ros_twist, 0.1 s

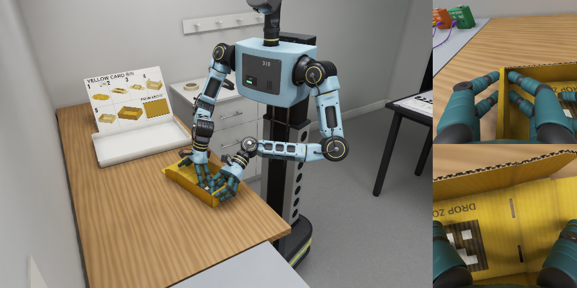R 464 -62 2, 30 -6 -95, -21 -98 0, 112, tips 19 -95 113, 19 95 113, -19 95 112, -19 -95 112. L 510 123 43, 87 4 -50, -3 -99 -13, 11, tips 19 12 130, 19 -15 130, -19 -12 129, -19 13 130. Base. Camera 1099 745 753, -60 -62 -50, -70 71 -4

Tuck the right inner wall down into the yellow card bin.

right_twist: {linear: {x: 0.000, y: 0.000, z: 0.000}, angular: {x: 0.00, y: 0.00, z: 0.00}}
right_gripper: {position: 0.112}
right_thumb: {thumb_x: 0.000, thumb_y: 0.000, thumb_z: 0.000}
right_index: {index_x: 0.000, index_y: 0.000, index_z: 0.000}
right_middle: {middle_x: 0.000, middle_y: 0.000, middle_z: 0.000}
right_ring: {ring_x: 0.000, ring_y: 0.000, ring_z: 0.000}
left_twist: {linear: {x: 0.003, y: 0.002, z: -0.004}, angular: {x: 0.00, y: 0.00, z: 0.00}}
left_gripper: {position: 0.000}
left_thumb: {thumb_x: 0.000, thumb_y: 0.000, thumb_z: 0.000}
left_index: {index_x: 0.000, index_y: 0.000, index_z: 0.000}
left_middle: {middle_x: 0.000, middle_y: 0.000, middle_z: 0.000}
left_ring: {ring_x: 0.000, ring_y: 0.000, ring_z: 0.000}
cmd_vel: {linear: {x: 0.000, y: 0.000}, angular: {z: 0.00}}
